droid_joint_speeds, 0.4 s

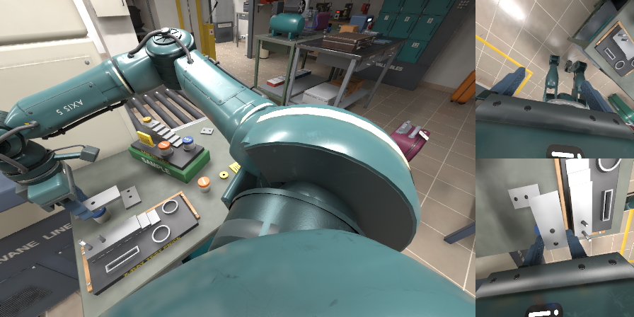R joints 105 29 -111 92 -77 78 -6, 486 -124 106, -2 -2 -100, -91 42 1, 43. L joints 131 50 -95 123 -53 98 -105, 307 173 296, 0 0 -100, 0 -100 0, 110. Torso joints 358. Base. Head -65 43. Camera 64 -75 471, 30 -66 -69, -91 -42 0

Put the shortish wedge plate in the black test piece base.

[0.03, -0.13, 0.05, 0.33, 0.02, -0.03, 0.49, 0.69, 0.00, 0.00, 0.00, 0.00, 0.00, 0.00, 0.00, 0.00, 0.000, 0.000, 0.000, 0.000, 0.00, 0.00]
